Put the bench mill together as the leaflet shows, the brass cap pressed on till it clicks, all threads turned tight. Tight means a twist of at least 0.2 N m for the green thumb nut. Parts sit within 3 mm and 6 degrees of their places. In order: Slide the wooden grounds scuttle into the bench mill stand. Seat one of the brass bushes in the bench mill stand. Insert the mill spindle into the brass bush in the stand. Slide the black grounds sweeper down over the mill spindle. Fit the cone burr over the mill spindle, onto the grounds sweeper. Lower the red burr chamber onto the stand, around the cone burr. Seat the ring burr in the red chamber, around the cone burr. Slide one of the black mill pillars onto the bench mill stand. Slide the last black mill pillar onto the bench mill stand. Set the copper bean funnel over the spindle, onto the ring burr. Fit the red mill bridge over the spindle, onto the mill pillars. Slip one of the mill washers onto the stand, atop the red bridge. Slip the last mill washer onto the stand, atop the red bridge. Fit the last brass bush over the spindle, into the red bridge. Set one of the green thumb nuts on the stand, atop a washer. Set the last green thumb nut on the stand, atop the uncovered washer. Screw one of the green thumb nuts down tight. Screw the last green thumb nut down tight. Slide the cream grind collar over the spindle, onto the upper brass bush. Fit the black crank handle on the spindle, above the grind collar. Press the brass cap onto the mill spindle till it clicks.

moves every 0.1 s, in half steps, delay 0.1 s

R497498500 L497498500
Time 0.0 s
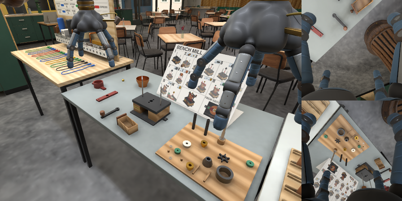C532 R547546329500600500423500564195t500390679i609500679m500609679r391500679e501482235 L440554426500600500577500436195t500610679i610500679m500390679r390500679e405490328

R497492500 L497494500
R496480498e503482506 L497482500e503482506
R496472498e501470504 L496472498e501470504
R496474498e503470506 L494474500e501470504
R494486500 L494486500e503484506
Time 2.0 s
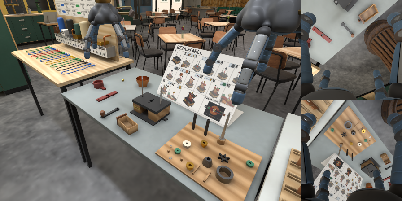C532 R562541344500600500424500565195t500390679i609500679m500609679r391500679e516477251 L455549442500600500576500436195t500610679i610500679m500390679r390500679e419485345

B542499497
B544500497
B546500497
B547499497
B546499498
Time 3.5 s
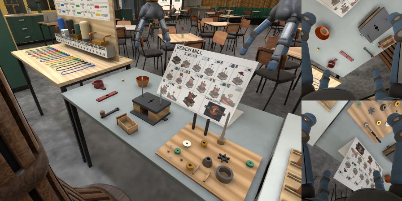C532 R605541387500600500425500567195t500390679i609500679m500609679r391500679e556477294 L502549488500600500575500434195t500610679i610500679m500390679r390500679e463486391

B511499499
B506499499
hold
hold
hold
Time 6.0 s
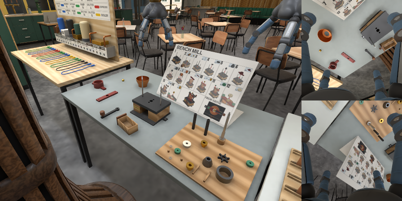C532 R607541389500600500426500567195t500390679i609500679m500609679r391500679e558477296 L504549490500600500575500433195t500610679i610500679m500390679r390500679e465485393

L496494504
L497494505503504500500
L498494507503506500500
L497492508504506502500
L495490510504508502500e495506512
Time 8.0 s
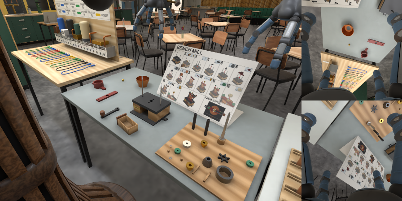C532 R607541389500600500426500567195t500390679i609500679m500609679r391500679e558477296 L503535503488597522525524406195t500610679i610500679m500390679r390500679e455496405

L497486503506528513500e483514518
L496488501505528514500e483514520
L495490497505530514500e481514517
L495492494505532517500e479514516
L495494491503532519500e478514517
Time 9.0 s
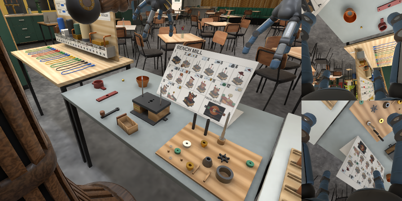C532 R607541389500600500426500567195t500390679i609500679m500609679r391500679e559477296 L501533500475587542455528415195t500610679i610500679m500390679r390500679e439507412

L476528497510544532500e452526506
L474532504512544532500e449526503
L474534510514544531500e446524500
L474534516517542531500
L475534517518544529500
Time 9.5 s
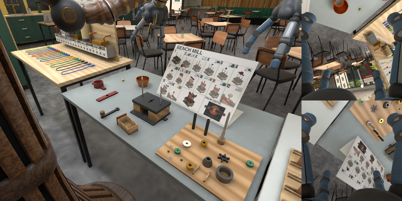C532 R607541389500600500426500567195t500390679i609500679m500609679r391500679e559477296 L495541502472572563418516445195t500610679i610500679m500390679r390500679e423515412

L478534517520544531500
L481532515521546532500
L487532509521548532500
L493534501521550532500
L509540484518554529500
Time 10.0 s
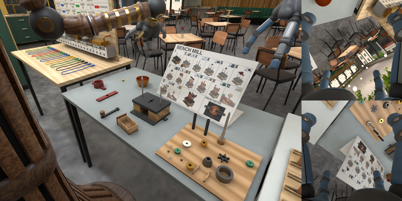C532 R607541389500600500426500567195t500390679i609500679m500609679r391500679e559477296 L492550506486552585401493488195t500610679i610500679m500390679r390500679e404520410

L530544465512550516500
L548538452500536497500
L559526449488520484500
L566516454481508476500e518498508
L565510458480502472500e526496514
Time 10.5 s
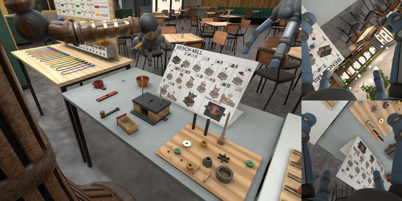C532 R607541389500600500426500567195t500390679i609500679m500609679r391500679e559477297 L505559495511552585402493516195t500610679i610500679m500390679r390500679e397521408

L572506457475498466500e531494520
L579502453469498463500e538492525
L575498457469496466500e535492527
L560496465475496472500e530494527
L553496469474496475500e525494528
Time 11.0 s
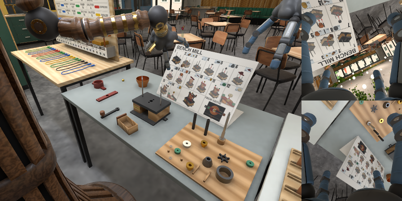C532 R607541389500600500426500567195t500390679i609500679m500609679r391500679e559477297 L524560484525564573404524511195t500610679i610500679m500390679r390500679e404520413

L547494471476496476500e524492530
L541494474476496479500e521492532
L537496475477496480500e519492534
L532498476476496482500e516490536
L527500476477496483500e513490539
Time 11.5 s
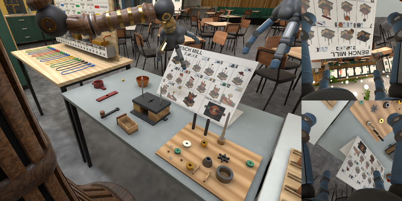C532 R607541389500600500426500567195t500390679i609500679m500609679r391500679e559477297 L537560476535573559410544498195t500610679i610500679m500390679r390500679e409518421

L521504478477494486500e512490540
L515506481477494489500e510490542
L511504485477494489500e507488544
L509502489478496490500e505488547
L506498492479498492500e502486550
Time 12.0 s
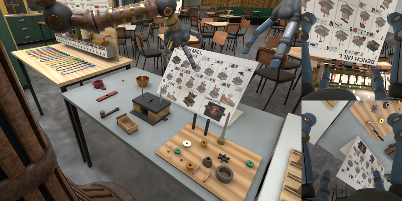C532 R607541389500600500426500567195t500390679i609500679m500609679r391500679e559477296 L542562471540579546416552483195t500610679i610500679m500390679r390500679e409516431

L504490499479498492500e500484554
L504482504479500492500e498482558
L502474509482504492500e497480562
L501466513485506492500e492478566
L499458514485508492500e491474567
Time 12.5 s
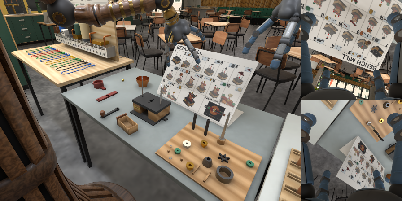C532 R607541389500600500426500567195t500390679i609500679m500609679r391500679e558477296 L544557471547582532421555475195t500610679i610500679m500390679r390500679e407512445

L498454515485512492500e488472570
L492450515488514492500e482470570
L485450516489514494500e476468570
L479450513489516494500e475466568
L474454510490518495500e471464566
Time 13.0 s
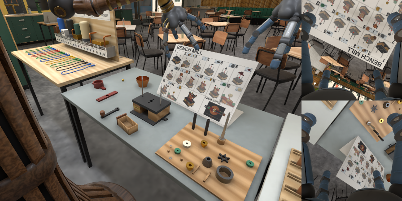C532 R607541389500600500426500567195t500390679i609500679m500609679r391500679e558477296 L542545475555582517421558478195t500610679i610500679m500390679r390500679e400505462

L467460511493518498500e467462565
L458468510494518500500e464460562
L453476510496520501500e460460560
L446482511498520504500e457458557
L438490515501520507500e457456554
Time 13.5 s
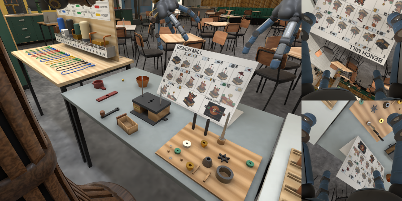C532 R607541389500600500426500567195t500390679i609500679m500609679r391500679e558477296 L531538477557582505418557489195t500610679i610500679m500390679r390500679e387495477

L432500518505522509500e456454550
L429508520507522510500e455454546
L427512523508520512500e457454542
L425518524509520513500e460454539
L421522525511522515500e460454536
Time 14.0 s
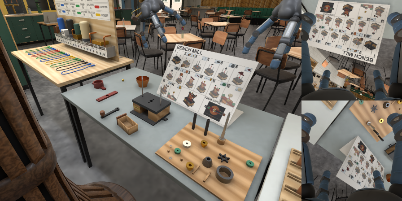C532 R607541389500600500426500567195t500390679i609500679m500609679r391500679e558477296 L511541482549587501413549508195t500610679i610500679m500390679r390500679e372484488

L419522527509522516500e460456530
L419522527509520516500e462458526
L418524525509518516500e463456525
L415526525509518516500e463458522
L415526525509518516500e464460519
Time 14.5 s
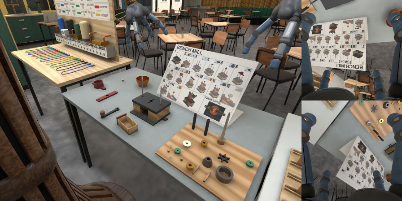C532 R607541389500600500426500567195t500390679i609500679m500609679r391500679e558477296 L488549489536593501411535528195t500610679i610500679m500390679r390500679e359473494

L417524521506518516500e467462517
L418522520506516516500e468462515
L420520518506514516500e471464513
L420520515503514516500e471466510
L420518513502512514500e473466508
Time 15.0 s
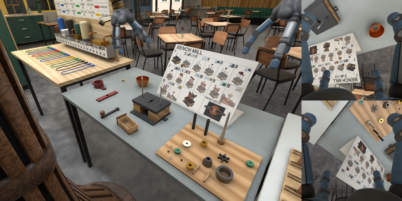C532 R607541389500600500426500567195t500390679i609500679m500609679r391500679e558477296 L466556494523597502412520543195t500610679i610500679m500390679r390500679e347463497

L421516511502510514500
L426514510501510513500
L432514508501510513500
L435512505501510513500
L437510505499508511500
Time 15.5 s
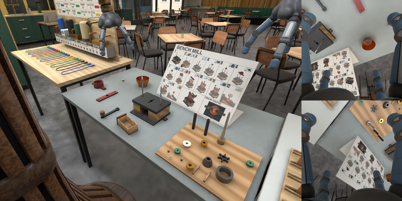C532 R607541389500600500426500567195t500390679i609500679m500609679r391500679e558477296 L446560497512599502415509552195t500610679i610500679m500390679r390500679e338456497

L442508504500508508500
L445508501500506508500
L449506500500506508500
L455506500500506508500
L459504499498504507500
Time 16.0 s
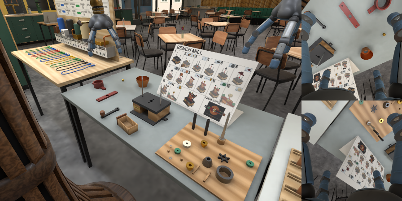C532 R607541389500600500426500567195t500390679i609500679m500609679r391500679e559477296 L431563498505600501418503558195t500610679i610500679m500390679r390500679e332451496

L466502498498504507500
L472502498
L476502500500502503500
L480502499500502503500
L487500498
